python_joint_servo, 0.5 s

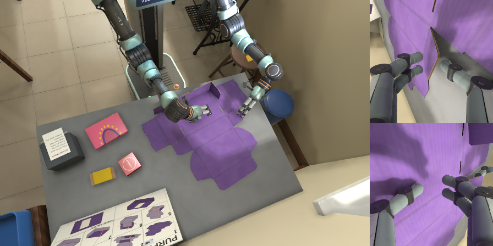R joints 36 -10 67 31 -95 -77, 605 -5 28, 5 64 -77, 2 77 64, 28, tips 0 -21 143, 12 24 146, -12 24 146. L joints 37 12 61 59 -80 -72, 673 176 32, 33 -71 -61, -25 56 -79, 26, tips 0 23 146, 12 -21 147, -12 -21 147. Torso joints 627. Base. Camera 832 -322 895, -25 24 -94, 45 89 11
right.servo_j([0.635, -0.176, 1.175, 0.546, -1.664, -1.341])
right.gripper.move(0.028)
right.move_thumb(0.000, -0.021, 0.143)
right.move_index(0.012, 0.024, 0.146)
right.move_middle(-0.012, 0.024, 0.146)
left.servo_j([0.637, 0.211, 1.062, 1.027, -1.398, -1.261])
left.gripper.move(0.026)
left.move_thumb(0.000, 0.023, 0.146)
left.move_index(0.012, -0.021, 0.147)
left.move_middle(-0.012, -0.021, 0.147)
torso.move(0.627)
base.move(0.000, 0.000, 0.000)

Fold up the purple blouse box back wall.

right.servo_j([0.623, -0.172, 1.132, 0.554, -1.638, -1.354])
right.gripper.move(0.064)
right.move_thumb(0.000, -0.057, 0.147)
left.servo_j([0.666, 0.115, 1.188, 0.914, -1.456, -1.108])
left.gripper.move(0.036)
left.move_thumb(0.000, 0.028, 0.145)
left.move_index(0.012, -0.026, 0.147)
left.move_middle(-0.012, -0.026, 0.147)
torso.move(0.626)
